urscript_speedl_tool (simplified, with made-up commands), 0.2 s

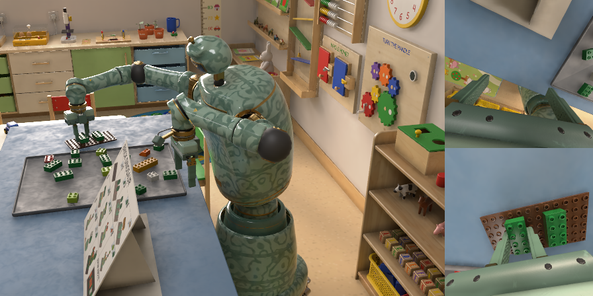R -581 868 1939, 1 100 -1, 84 0 54, 31. L -114 730 1361, 0 100 0, -39 0 92, 110. Base. Camera 893, 0 43 90, 100 0 0

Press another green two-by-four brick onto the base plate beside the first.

right: speedl(in_tool([-0.001, 0.001, -0.006, 0.00, 0.00, 0.00]), a=5)
right: rq_move(255)
left: speedl(in_tool([0.000, 0.000, 0.000, 0.00, 0.00, 0.00]), a=5)
left: rq_move(0)
set_base([0.000, 0.000, 0.00])
